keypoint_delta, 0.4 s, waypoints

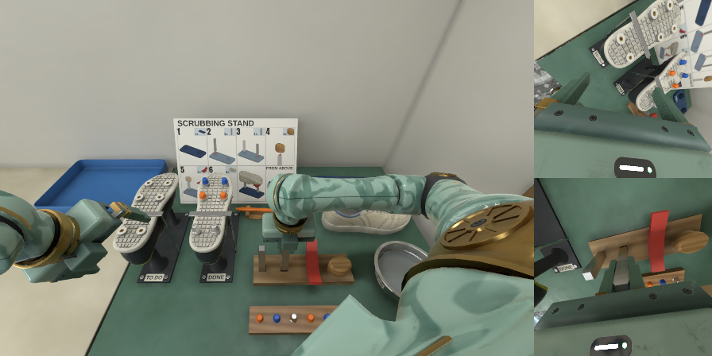R 47 503 296, 0 100 8, 100 -1 1, 18. L -275 365 226, 3 87 50, 67 -39 64, 110. Base. Head -38 42. Camera 1425, 0 67 74, 100 0 0

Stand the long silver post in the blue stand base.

R500472500517500500482500500 L500500500 B500500500
